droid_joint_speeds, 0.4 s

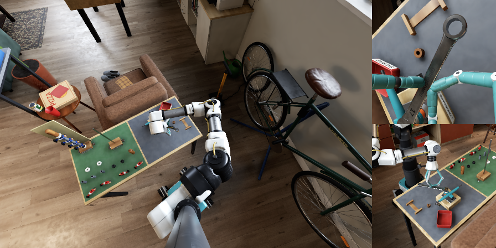R joints 60 44 -79 108 -137 97 130, 499 -226 80, 26 -33 -91, -30 86 -40, 7, tips 0 -22 168, 5 -1 166, -3 -1 166. Torso joints 403. Camera 39 -56 1166, 32 -26 -91, -63 -78 0

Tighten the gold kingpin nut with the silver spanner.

[0.01, -0.11, 0.00, -0.09, 0.02, 0.09, 0.22, 0.89, 0.000, 0.000, 0.000, 0.000, 0.000, 0.000, 0.000, 0.000, 0.000, 0.001]
